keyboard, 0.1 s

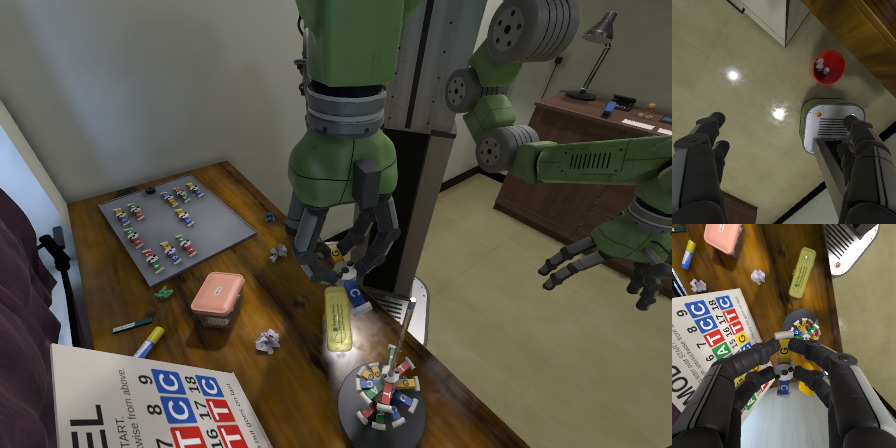R 11 240 239, 1 100 -1, 93 0 37, 5, tips 19 -10 145, 18 12 145, -18 17 145, -18 -17 145. L 480 423 365, 0 100 0, -96 0 27, 126, tips 18 74 147, 18 -74 147, -18 -74 147, -18 74 147. Base. Camera 579, 2 63 78, 100 -3 0

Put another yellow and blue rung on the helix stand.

R> d18 f2 s3 x5
